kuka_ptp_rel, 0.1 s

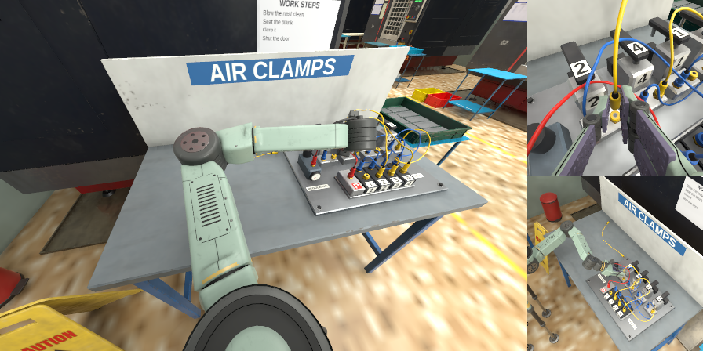R joints -24 101 82 115 128 78 -77, 764 -320 129, 76 -28 -59, -36 -93 -1, 12. Torso joints 607. Base. Head -4 44. Camera 238 -6 491, 72 -5 -69, -7 -100 0

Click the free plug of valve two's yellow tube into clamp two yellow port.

PTP_REL {A1 0.08, A2 -0.65, A3 0.87, A4 0.16, A5 1.07, A6 -0.26, A7 -0.45}
GRIP(0.4)
